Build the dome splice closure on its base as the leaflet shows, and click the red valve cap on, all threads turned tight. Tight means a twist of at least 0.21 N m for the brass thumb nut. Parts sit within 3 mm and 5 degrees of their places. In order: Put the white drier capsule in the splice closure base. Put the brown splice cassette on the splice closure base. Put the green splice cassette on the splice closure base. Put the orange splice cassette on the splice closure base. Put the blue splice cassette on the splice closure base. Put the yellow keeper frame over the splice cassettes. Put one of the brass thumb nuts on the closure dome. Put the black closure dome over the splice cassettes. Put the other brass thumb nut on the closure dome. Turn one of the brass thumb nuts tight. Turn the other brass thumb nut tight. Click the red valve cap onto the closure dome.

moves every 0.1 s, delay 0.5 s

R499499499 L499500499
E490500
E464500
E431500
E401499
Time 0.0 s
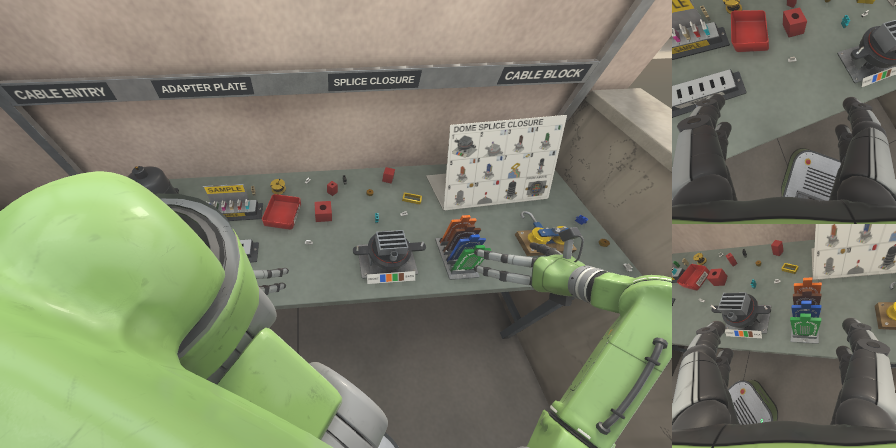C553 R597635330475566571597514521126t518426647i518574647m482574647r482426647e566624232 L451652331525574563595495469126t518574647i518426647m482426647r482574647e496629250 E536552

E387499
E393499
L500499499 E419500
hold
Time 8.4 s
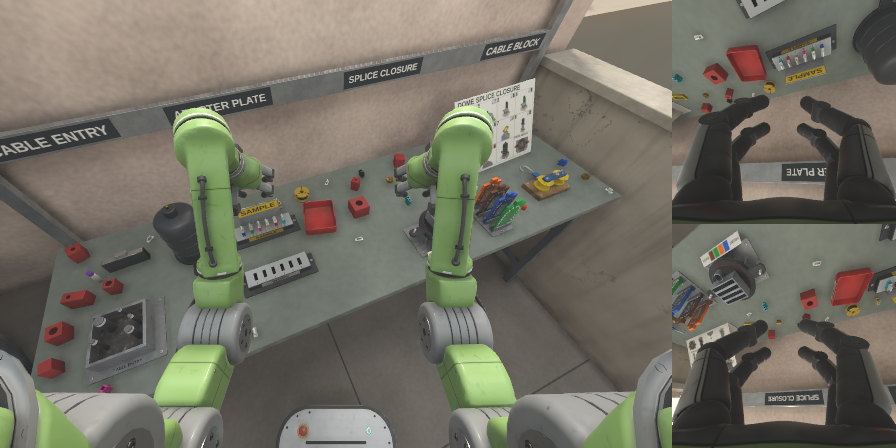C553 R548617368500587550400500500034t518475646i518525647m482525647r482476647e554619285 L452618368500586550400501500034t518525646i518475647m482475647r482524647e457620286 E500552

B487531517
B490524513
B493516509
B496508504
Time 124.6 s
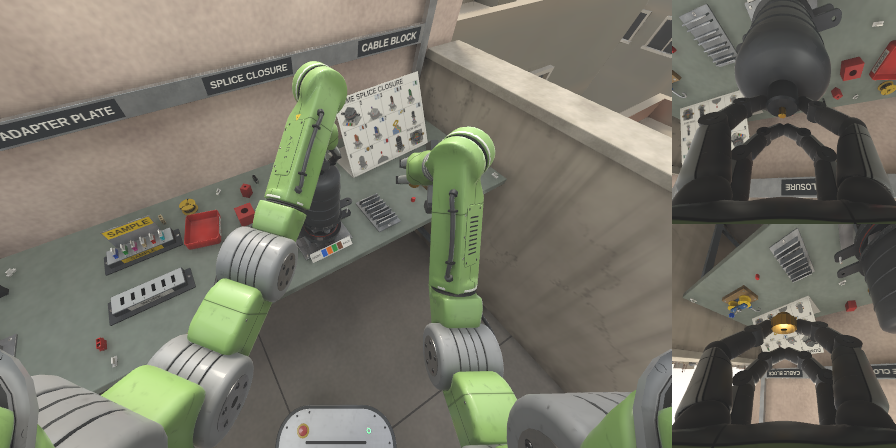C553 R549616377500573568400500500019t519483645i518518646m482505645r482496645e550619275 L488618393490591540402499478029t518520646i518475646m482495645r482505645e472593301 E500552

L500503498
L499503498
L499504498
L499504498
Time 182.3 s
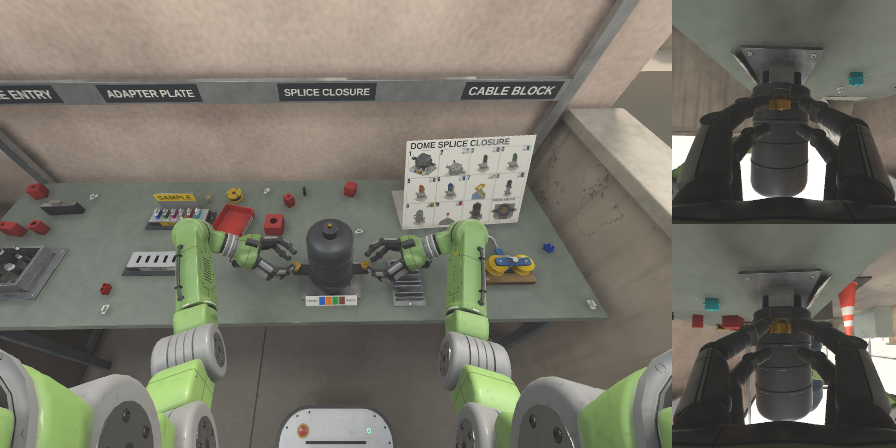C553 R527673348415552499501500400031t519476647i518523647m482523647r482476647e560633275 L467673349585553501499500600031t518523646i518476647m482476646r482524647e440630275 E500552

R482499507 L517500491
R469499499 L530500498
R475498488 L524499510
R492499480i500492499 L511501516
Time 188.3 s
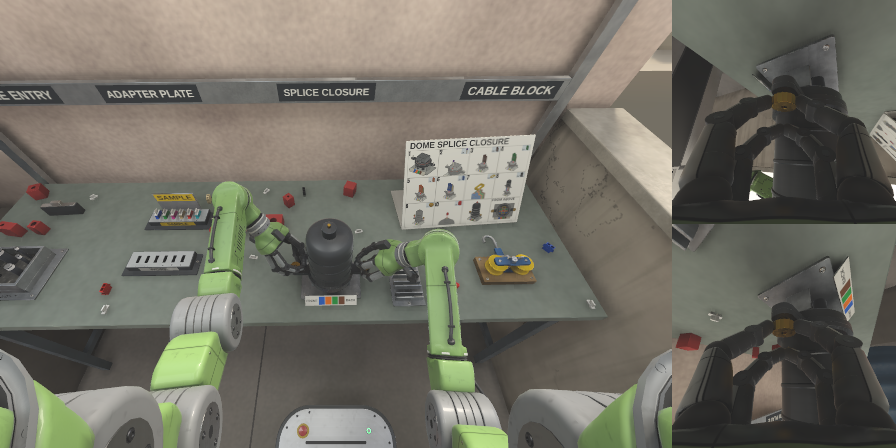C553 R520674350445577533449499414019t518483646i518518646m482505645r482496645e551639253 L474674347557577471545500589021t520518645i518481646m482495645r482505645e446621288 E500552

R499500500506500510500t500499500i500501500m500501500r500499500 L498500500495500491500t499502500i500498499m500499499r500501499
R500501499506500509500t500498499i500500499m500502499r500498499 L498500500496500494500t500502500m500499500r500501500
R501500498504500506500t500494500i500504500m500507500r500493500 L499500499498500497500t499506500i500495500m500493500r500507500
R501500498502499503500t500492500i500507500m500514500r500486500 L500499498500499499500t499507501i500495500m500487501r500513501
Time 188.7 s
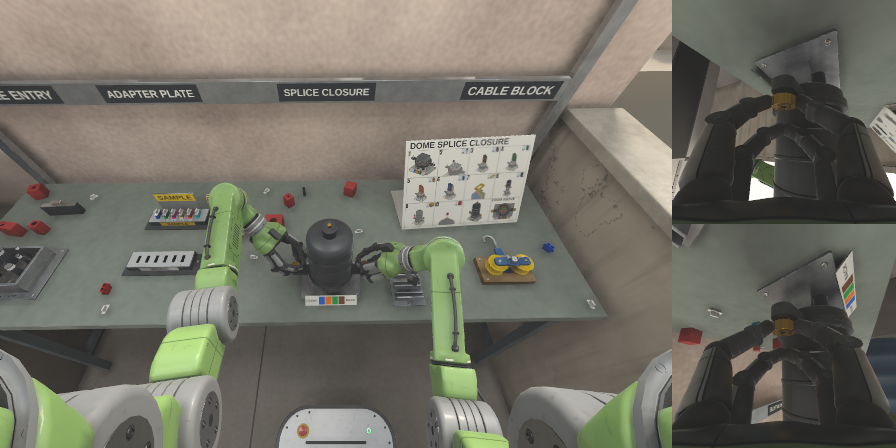C553 R521673350439570537448499415021t518481646i518518646m482506646r482495646e551639251 L474673347565569467545500589022t520519645i518480647m482495646r482506646e445620291 E500552

R501500499501493502500t500494501m500514501r500485501 L500498498500494500500t499505501i500497500m500485501r500515501
R500499499500487501500t500499501i500502500 L500498499500487500500t499501501i500501500
R500499499500480499500t500502500i500498500 L500499499500481500500t500498500
R500498500500475497500t500503500i500496500m500503500 L500499498500477500500t500497500
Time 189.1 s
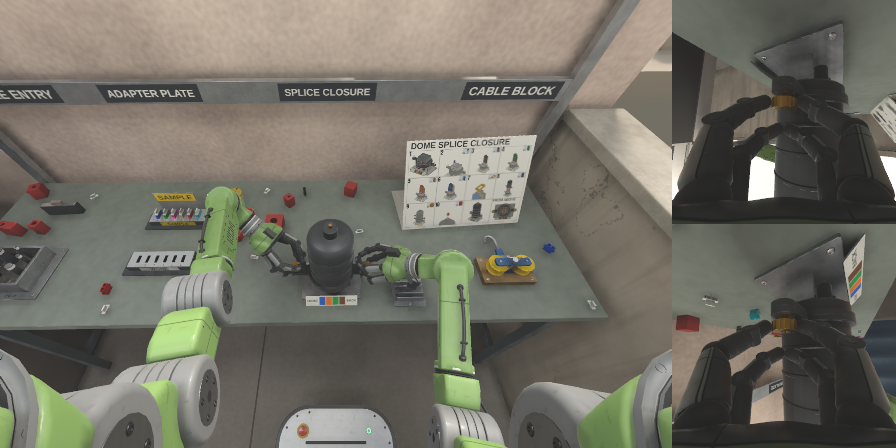C553 R521673350430558542448499415027t518479646i518522646m482508646r482492646e552641247 L474673347572559463546501589028t520522645i518478646m482492646r482508646e442617296 E500552

R500498500499473494500i500497500r500499500 L501499498501475504500t500497500
R498498500498473490500m500501500 L502499498501476507500
R498498499499474489500t500501500 L502499498500477509500
R498498499500475490500 L502499499500478509500
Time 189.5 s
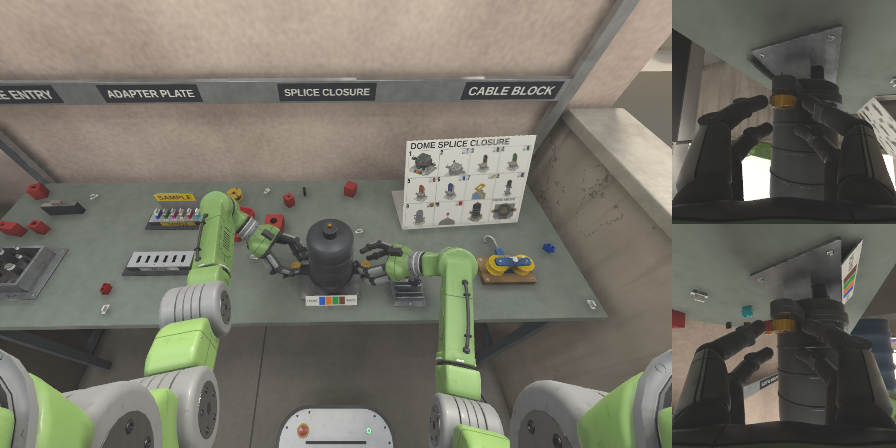C553 R520673350424556533460499409038t518473647i518527646m482522646r482478647e552641251 L474673348576559472534500594036t519527646i518475647m482478647r482522647e441619293 E500552

R499499499501479492500 L502498499500482507500
R499499499501485494500 L501498499499486505500
R499499498500492497500 L500499499499492502500
R500499499500497499500
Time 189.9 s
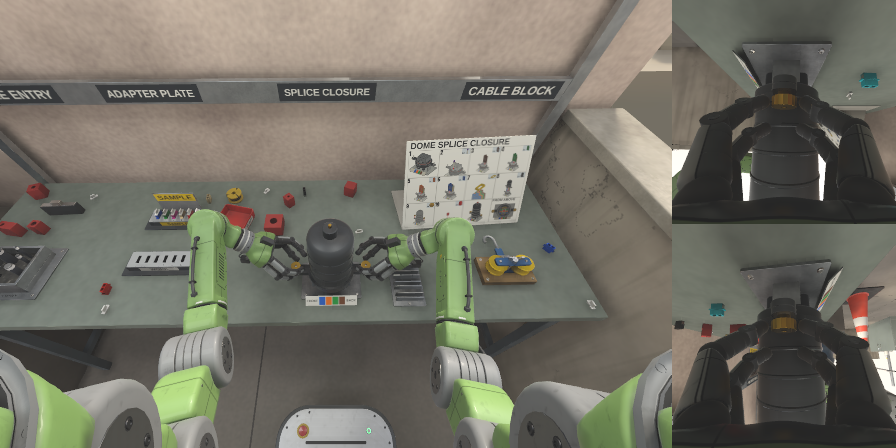C553 R520673349423564502497500400032t518476647i518524646m482524646r482476647e555636269 L474673348576565500500500600032t519524646i518476647m482477647r482523647e444628275 E500552

R500499499
hold
hold
hold
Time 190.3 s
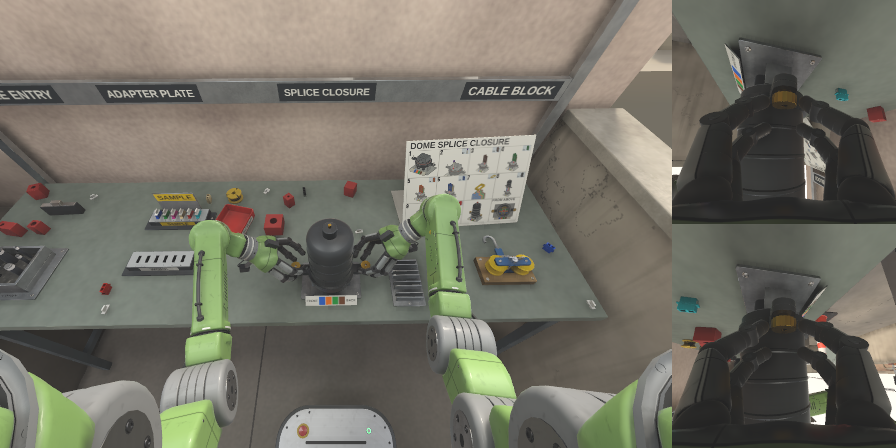C553 R520673348432571483524500403032t518476646i518524646m482524646r482476647e555630282 L474673349567572517475500597031t519524646i518476647m482477647r482523647e447632263 E500552

R500501499t500505500i500495500m500496500r500505500 L500501499t500496500i500505500m500505500r500494500
R500502499 L501502499
Rt500505500m500496500r500505500 Lt500496500i500505500m500505500
R500500499t500499500i500500501m500496500r500505500 L500500499500500501500t500501500i500505500m500505500r500494500
R500500499501500499500t500499500i500501500m500496500r500505500 L500500499i500501500m500505500r500494500
R499500499501500498500m500496500r500505500 L501500499500500502500m500505500r500494500
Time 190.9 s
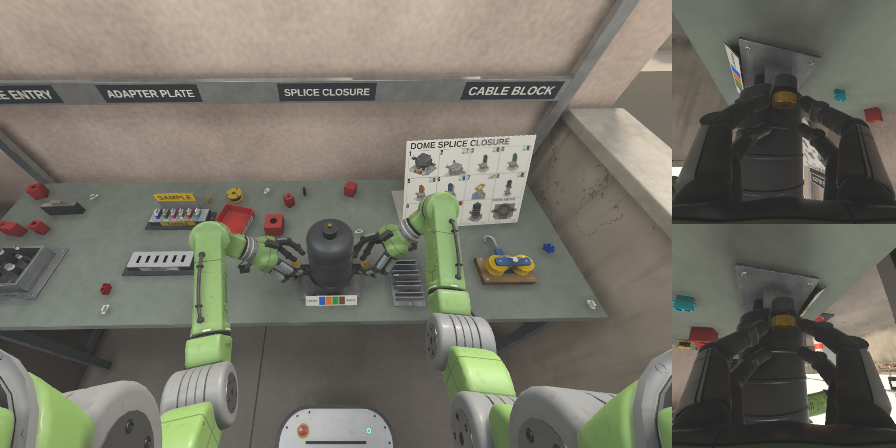C553 R520673348432571482525500403032t518476646i518524646m482524646r482476647e555629282 L474673348568572518474500597031t519524646i518476647m482477647r482523647e447632262 E500552

R499499499501500498500i500499499m500496500r500505500 L501499500500500502500m500505500r500494500
R499499499500500498500m500496500r500505500 L500499500499500502500m500505500r500494500
R500499499500500497500m500496500r500505500 L500500500499500502500m500505500r500494500
R500499499501500497500m500496500r500505500 L500500499500500503500m500505500r500494500
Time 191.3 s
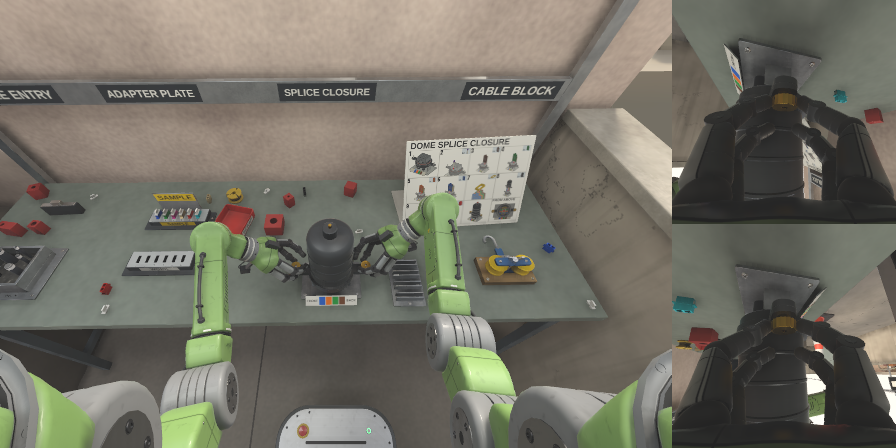C553 R520673348432571482525500403025t518480647i518521647m482520646r482482647e555629283 L474673349567572518474500597025t519521647i518480647m482482647r482517647e448632262 E500552

R500499499501500498500m500495500r500505500 L501499499500500503500m500506500
R500499499501500498500r500506500 Li500501499m500506499
Rm500495500 L500499499499500501500t500491497i500515494m500513493r500486492
R499500499500501499500m500495500 L500499499500501501500t500481492i500528487m500525484r500473483
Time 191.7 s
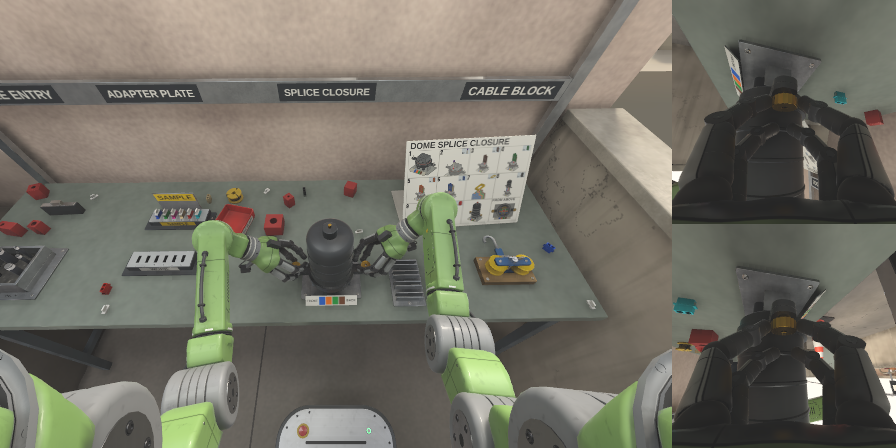C553 R519674348434573483525500403027t518479647i518521647m482515646r482488647e554630282 L475674349565574517474501597026t519522646i518480647m482488647r482510647e448632262 E500552

R499499499500507500500m500495500 L500499500500507500500t500474488i500537480m500533476r500465474
R500499499500514500500t500506498i500493498m500493497r500509496 L500499499500513500500t500476489m500532478r500466476
R500499499500518500500t500516494i500479492m500480489r500522487 L499499499500516500500
R500500500500519500500t500524489i500467484m500469479r500534477 L499499499501517500500
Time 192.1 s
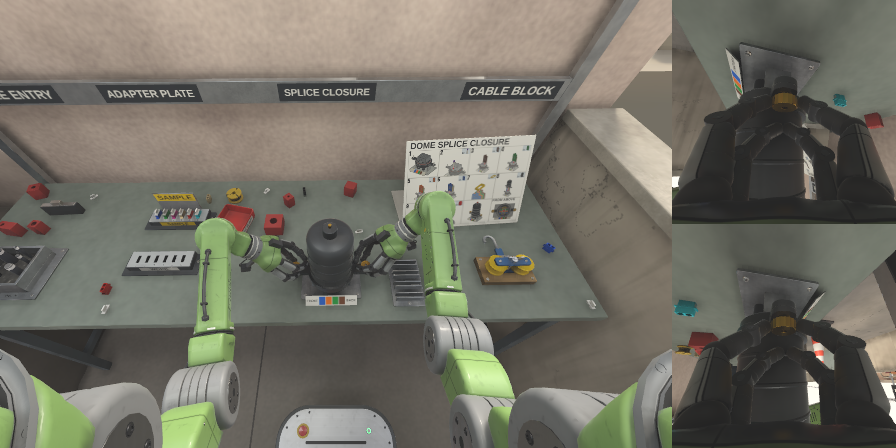C553 R520674348437576483525500403027t518479647i518521646m482510646r482493647e553630282 L475674349563576517474500597026t519522646i518480647m482493647r482506648e448632262 E500552

R500499500500518500500t500526488i500465482m500467477r500535475 L499499498500517500500t499478490i500537480
R501499500500518500500i500465482m500467477r500535475 L500499498500517500500i500538479
R501499500500518501500 L501499499500518500500
R501499500500518501500 L502499499500518500500
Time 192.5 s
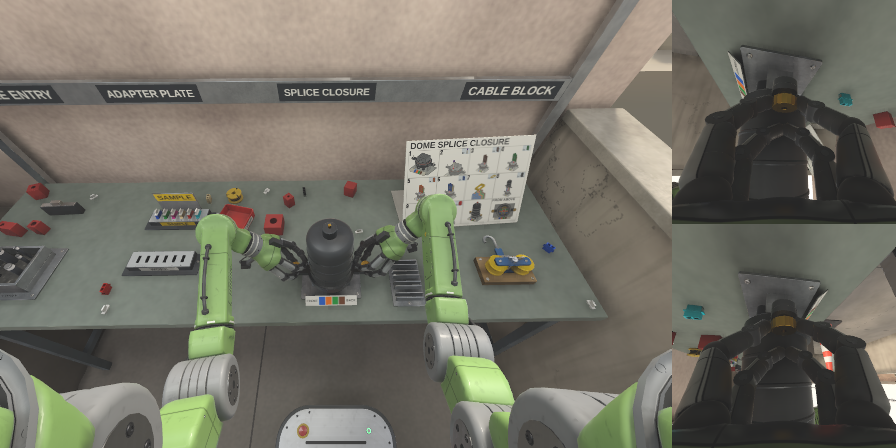C553 R519674348436576490515500401026t518479647i518521646m482507647r482495647e553632278 L475674348564576510483501599021t519519645i518482646m482495645r482504646e447631266 E500552

R501499500500519500500 L503499499500517500500
R501499500501519500500 L503499498501517500500
R501499500501519500500 L504499498501517499500
R501499500500517500500 L505499498500516499500i501533482
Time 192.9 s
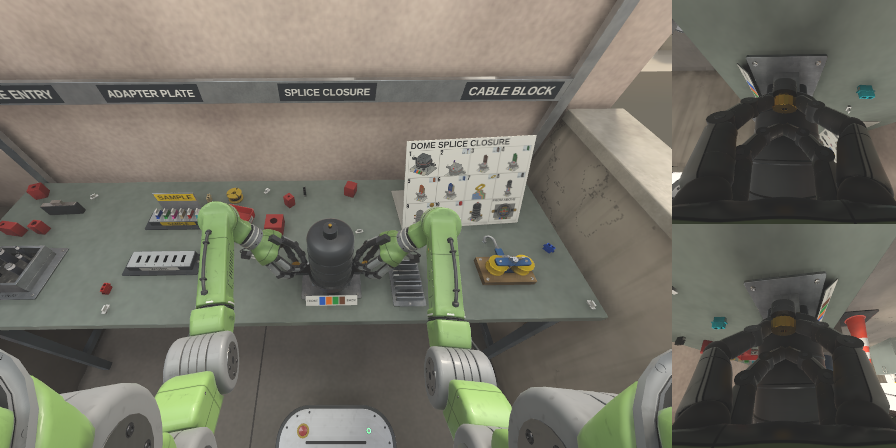C553 R520674349436577507489499401021t518482646i518519645m482506646r482497646e553636268 L475674348564576495507500600020t519518645i518482646m482495645r482504646e447627274 E500552

R503499498500511500500 L506498497500511500500
R504499498
Ri499467484 Li501533481
L506499497
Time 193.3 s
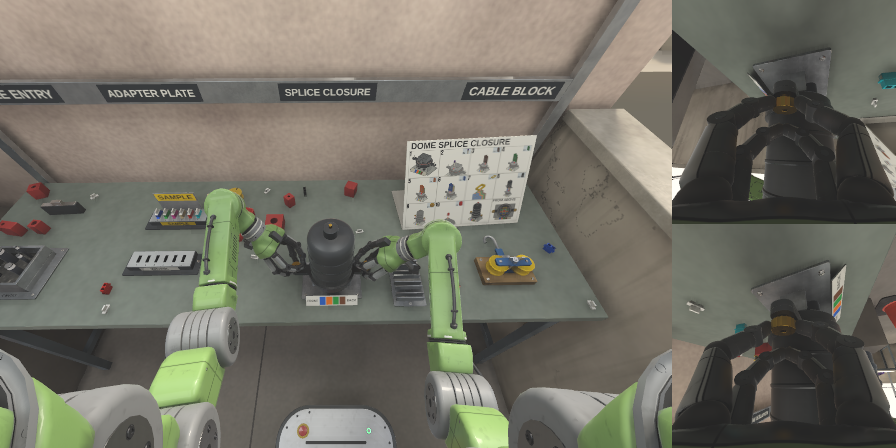C553 R520674350440576524463499407021t517482646i518518645m482506646r482497646e552638259 L474674347561577480531500595017t520517645i518484645m482495645r482504646e446623283 E500552

hold
hold
R506499497503500504500t501519492i499474489m500474485r500528483 L506499497497500494500t499485494i501526487m500525485r500474484
R509499496505500508500t500507498i500491498m500491496r500510496 L505499498494500489500t499495499i500510497m500509496r500490496
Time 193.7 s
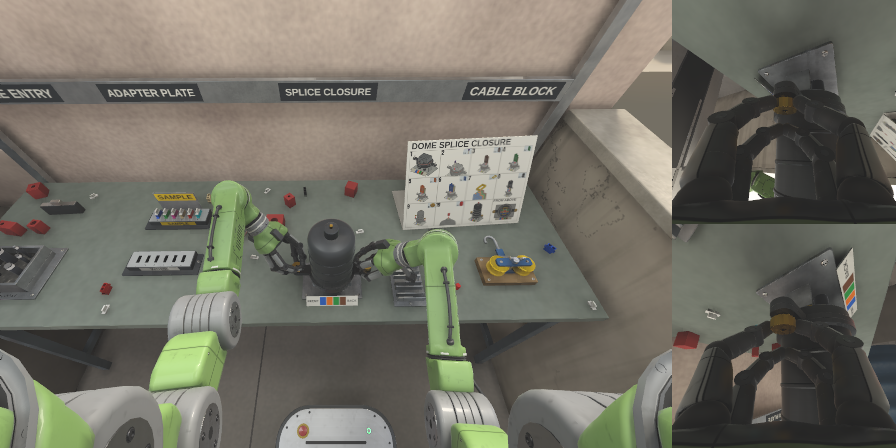C553 R520674350444576533448499414019t517482646i518518645m482506646r482497646e552639253 L474674347557577471545500589016t520517644i518484646m482495645r482504646e447620288 E500552

R510499495506501510500t500499500i500500501m500501500r500499500 L504499498494500487500t500501500i500500501m500499500r500501500
R509500496506501510500t500499500i500500499 L504499497494501488500t500501500i500499500m500499500
R507501496506500509500t500498499i500500498m500501499r500498499 L504500497495500490500t500501499i500500499m500499499r500502499
R504501497505499508500t500498499i500500498m500501499r500498499 L503500498496500493500t500501499i500500499m500499499r500502499
R502500498504500506500t500494500i500503499m500506500r500494500 L502500499498500496500t499505500i500497499m500493500r500507500
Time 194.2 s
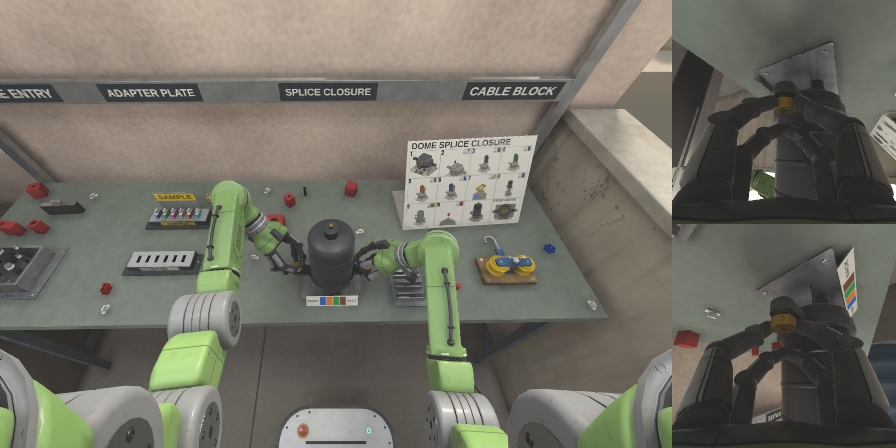C553 R520674350442574534449500414020t517482646i518518645m482506646r482497646e552640252 L474674347559575470545500589016t520517644i518484646m482494645r482504646e447619289 E500552

R501500499502499503500t501494500i500507500m500514500r500486500 L501500499499499498500t499508502i500495500m500486501r500513501
R500500499501493501500t501496501i500508501m500514501r500484501 L500499499500493499500t499509502i500495500m500486501r500515501
R499499500500486500500t501500500i500504501r500487500 L499499498500487500500t499504501m500490501
R500499500500480499500i500500501 L500499498500482500500t499499500i500500501r500507500
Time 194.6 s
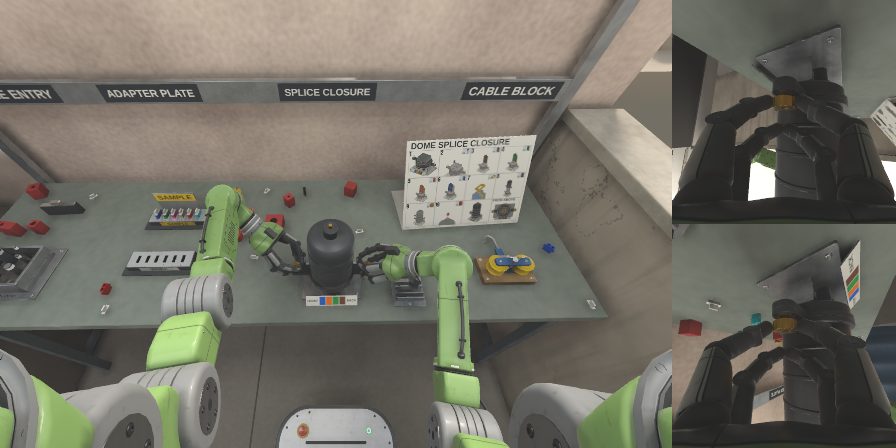C553 R522673350433562541448499415026t517480646i518522646m482508646r482494647e552641248 L474673347570562464546500589024t520520645i518480647m482492646r482506646e443616295 E500552

R501498500499475498500i500496500 L501499498500478501500t499496500i500501500
R500498500498473494500t500501500i500495500 L501499498500475504500t500496500
R498498500499473490500 L502499498501475507500i500501500m500499500
R498498499500474489500 L502499499501476509500
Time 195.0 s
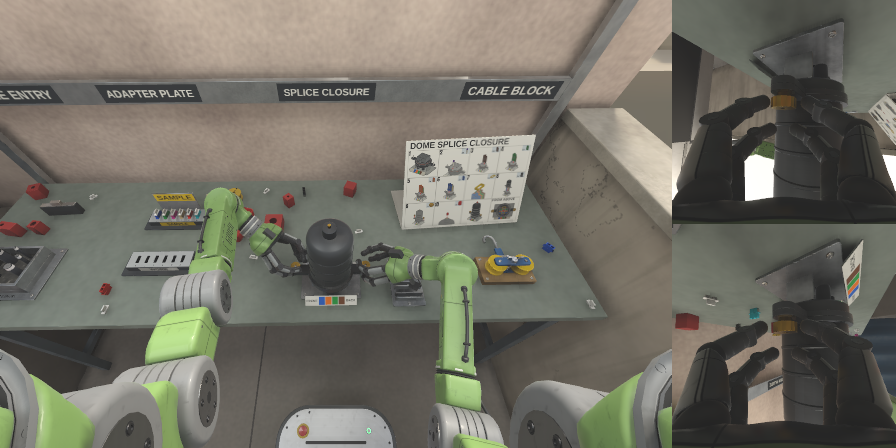C553 R522673349428556540452500413037t518474646i518527646m482519646r482483646e552642249 L474673347574558466542500591035t519527646i518476646m482481646r482517647e441617295 E500552

R498498498500476490500 L502498499500478509500
R499498499500480492500 L502498499499482507500
R499499499500485494500 L501499499499486505500
R499499499500491497500
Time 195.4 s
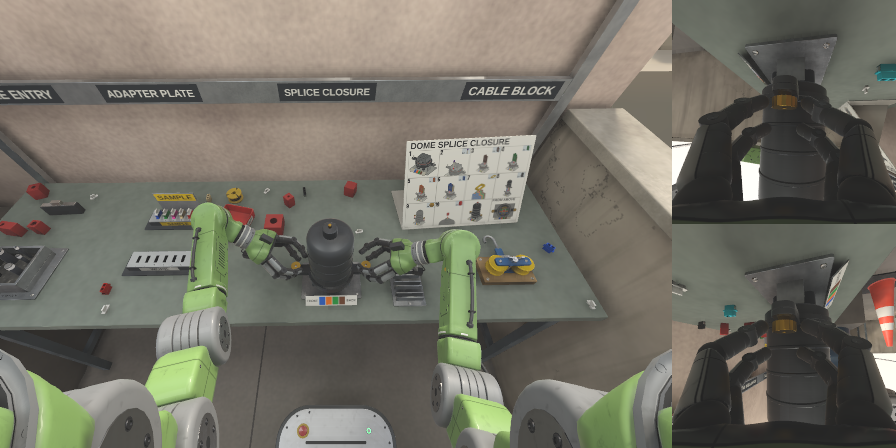C553 R521673349421560513483500401035t518476646i518526646m482523647r482476646e555638265 L474673348579561489513501599034t518525646i518475646m482477647r482524647e442625280 E500552

L500499500500498500500
hold
L500499499500500500500
Rt500502500i500498500m500497500r500502500 Lt500499501i500503500m500503500r500497500
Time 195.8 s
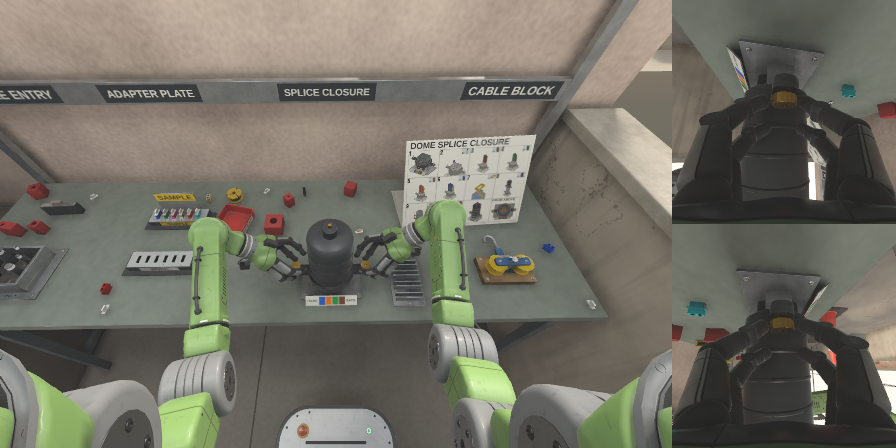C553 R521673348430570487518500402032t518476646i518524646m482523647r482476646e555631280 L475673349570570513481500598032t519524646i518476647m482476647r482524647e447630264 E500552

R500500499t500504500i500496500m500495500r500505500 L501501499t500496501i500505500m500505500r500495500
R500501499t500504500i500496500 L501502499i500505500r500495500
R500501499t500499500i500496500m500495500r500505500 Lt500495500i500505500m500505500r500495500
Ri500496500m500495500r500505500 Lt500494500i500501500m500505500r500495500
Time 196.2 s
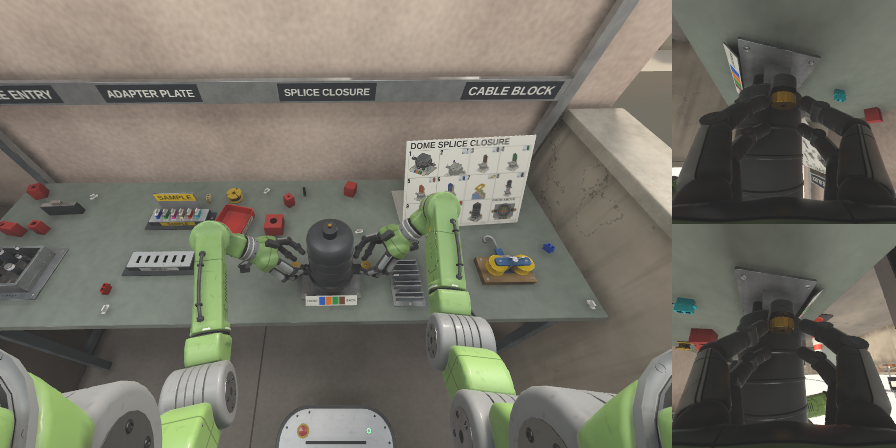C553 R521673348433572482526499403032t518476646i518524646m482523647r482476646e555630283 L474673349567572518474500597032t519524646i518476647m482476647r482524647e447631262 E500552

R500500498501500499500i500496500m500495500r500505500 L500500499500500501500t500499500m500505500r500495500
R500500499501500498500i500495500m500495500r500505500 L500500499500500502500m500505500r500495500
R499499499501500497500i500501500m500495500r500505500 L501500499499500502500t500500499m500505500r500495500
R499499499i500501500m500495500r500505500 L501499499499500502500m500505500r500495500
R499499499501500498500m500495500r500505500 L500499499500500502500m500505500r500495500
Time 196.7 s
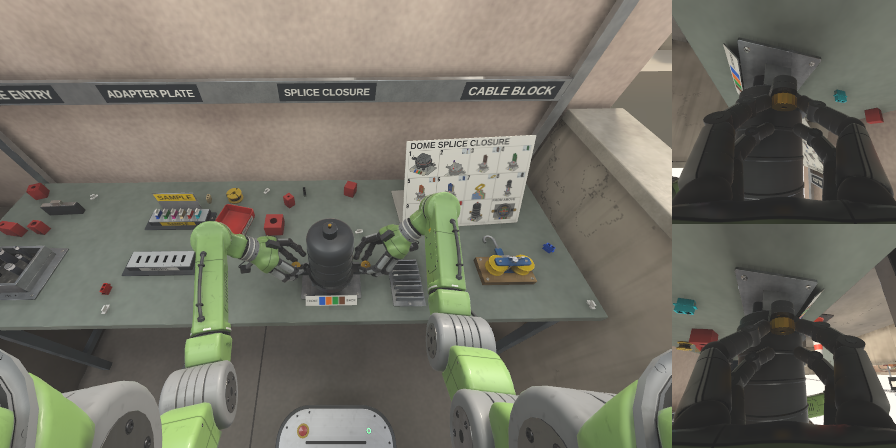C553 R521673348433572482525499403026t518478647i518520646m482519647r482481646e555630283 L475673349567572517475500597025t519521647i518479647m482481647r482519647e447631262 E500552

R499499499501500498500m500495500r500505500 L500499499500500503500m500505500r500495500
R500499499501500497500m500495500r500505500 L501499499499500503500m500505500r500495500
Rm500495500r500505500 Lm500505500r500495500
R500500499500500499500t500504499i500493498m500494497r500506497 L500500499500500501500t500490497i500515495m500512494r500488494
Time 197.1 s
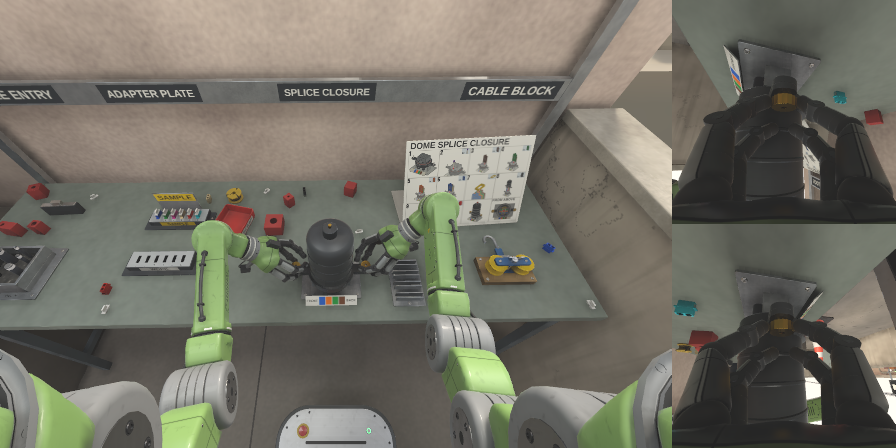C553 R521674348435574482525499403026t518476646i518518647m482513647r482486646e554630282 L475674349566573517474500597025t519520647i518479647m482487647r482514647e448631262 E500552

R500500499500501499500t500515495i500478491m500480489r500519489 L500500499500501501500t500480492i500528487m500524485r500475485
R500499499500508500500t500524490i500467483m500469479r500531480 L500499499500506500500t500473487i500537480m500533476r500467476
R500499500500514500500t500525489i500464480m500467477r500533478 L500499499500513500500
R500499500500517500500m500467477r500533478 L500499498500516500500i500537480m500532478r500468478
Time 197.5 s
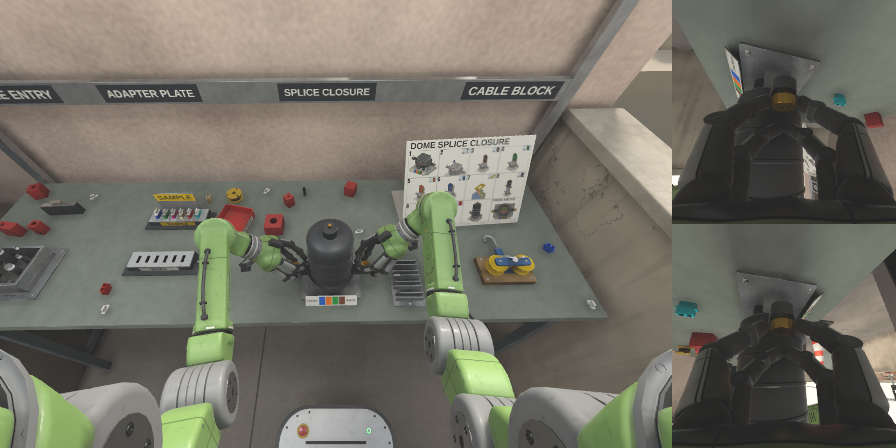C553 R521674348437576483525500403027t518476646i518519647m482507647r482492647e554630281 L475674349563576516474500597025t519520647i518479647m482492647r482508647e448630262 E500552

R499498500500518500500 L500499498500517500500
R498498500501519500500 L499499498500517500500
R498498500501519500500 L498499498500517500500
R498498500501518501500 L497499498500517500500
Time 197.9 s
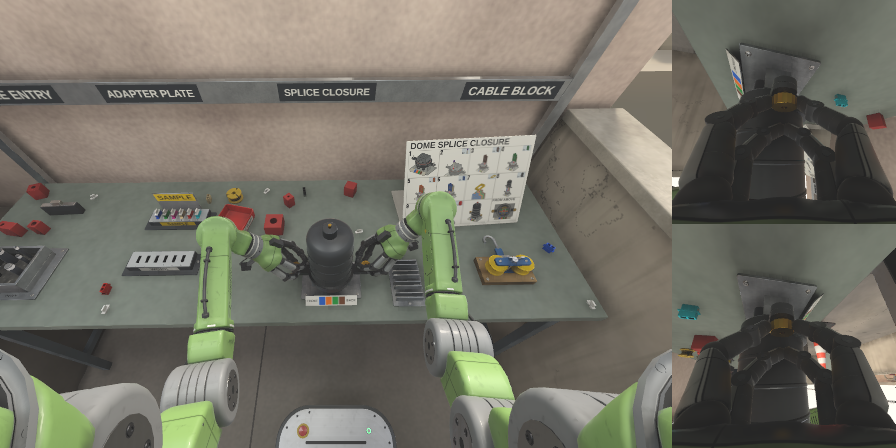C553 R521674348438577486521499402021t518480646i518516646m482505646r482494645e553631280 L475674349563577514478500597021t519518646i518481646m482495645r482505646e448630264 E500552

R496498501501518501500 L498499498500518500500
R496498501501518500500t500518491 L497499498500518501500
R495498502501518500500 L497499498500518501500
R495498503501518501500t500514494i500465479 L497500498501517500500
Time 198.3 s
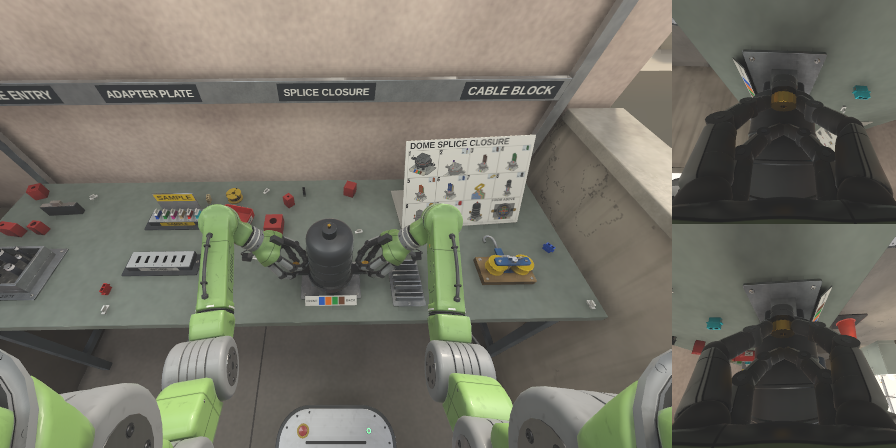C553 R521674348437577502495499400018t518481645i518515645m482505646r482495645e553635271 L475674348565576499501500600020t519517646i518481647m482495645r482505645e446627272 E500552

R494498504501518501500t500515493i500467481 L498500498500516500500
R494498504502512501500 L498500498500511500500
L497500499
hold
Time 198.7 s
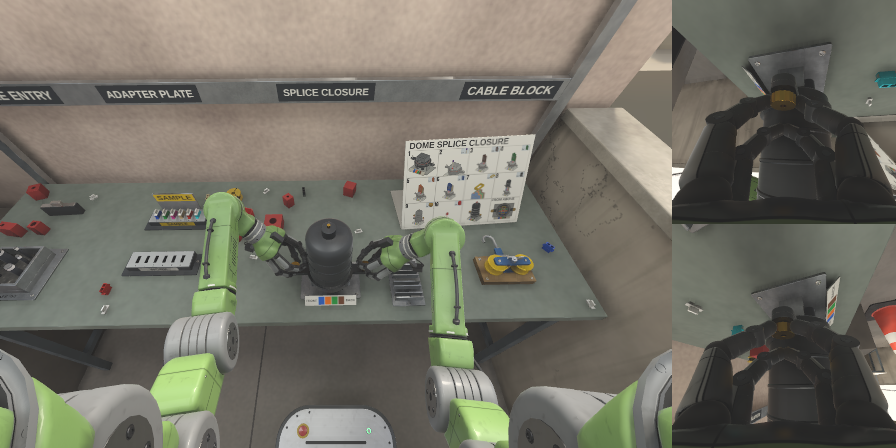C553 R521674349440578519469499405011t519487643i518514645m482505646r482495645e551638261 L475674348563576483525500597020t519517646i518481647m482495645r482505645e445623282 E500552

hold
hold
hold
hold
